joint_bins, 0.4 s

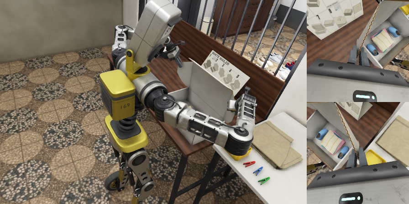R joints 101 68 -105 106 100 -47 -17, 506 -246 1061, 43 43 -79, 76 -65 5, 8. L joints 97 69 -100 102 103 -50 -24, 512 262 1062, 41 -45 -80, -78 -63 -5, 9. Torso joints 481. Base. Camera -370 -746 1824, 43 63 -64, 86 -50 8

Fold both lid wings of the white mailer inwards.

134 131 121 165 60 129 238 20 140 134 113 168 62 136 239 21 129 128 128 128
